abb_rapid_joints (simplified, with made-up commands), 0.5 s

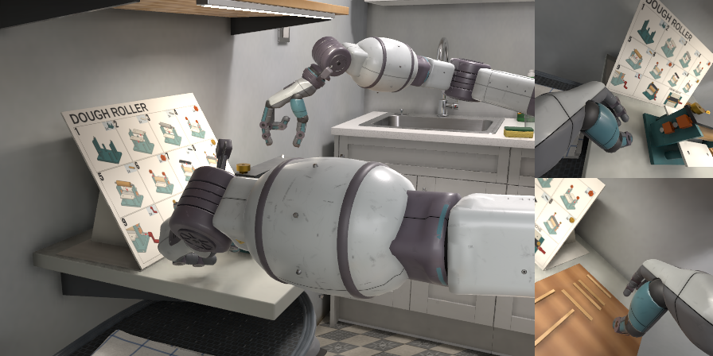R joints 135 45 -86 96 73 -68 40, 866 -149 997, 3 1 -100, 96 26 3, 33, tips 21 21 153, 22 95 154, 9 54 93. L joints 112 88 -80 96 134 -49 24, 697 469 923, -6 -86 -51, -95 -10 28, 24, tips 22 -36 153, 30 -80 155, 6 -80 155. Torso joints 281. Base. Camera 235 1229 1249, 43 -87 -23, -90 -44 0
T_ROB_R: MoveAbsJ [134.6,44.9,-86.5,96.4,73.0,-67.9,39.9], v10, fine, tool0;
T_ROB_R: g_MoveTo 33.1;
T_ROB_R: Set_thumb [21.3,21.1,153.1];
T_ROB_R: Set_index [21.6,95.0,154.5];
T_ROB_R: Set_middle [8.9,54.3,92.7];
T_ROB_L: MoveAbsJ [112.3,87.9,-80.1,96.5,134.3,-49.3,24.3], v10, fine, tool0;
T_ROB_L: g_MoveTo 23.8;
T_ROB_L: Set_thumb [21.5,-35.7,153.4];
T_ROB_L: Set_index [29.8,-79.9,154.9];
T_ROB_L: Set_middle [5.9,-80.0,154.7];
Set_torso [280.9];
Set_base [0.0,0.0,0.0];

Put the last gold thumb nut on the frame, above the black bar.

T_ROB_R: MoveAbsJ [131.4,49.3,-86.5,88.7,74.9,-62.5,29.0], v300, fine, tool0;
T_ROB_R: g_MoveTo 33.5;
T_ROB_R: Set_thumb [21.5,20.4,153.1];
T_ROB_R: Set_index [21.7,95.1,154.5];
T_ROB_R: Set_middle [8.9,53.6,92.3];
T_ROB_L: MoveAbsJ [112.3,87.9,-80.1,96.4,134.4,-49.3,24.2], v10, fine, tool0;
T_ROB_L: g_MoveTo 23.9;
T_ROB_L: Set_thumb [21.7,-35.7,153.5];
T_ROB_L: Set_index [29.8,-80.2,154.9];
T_ROB_L: Set_middle [5.9,-79.7,154.4];
Set_base [0.0,-0.1,0.0];
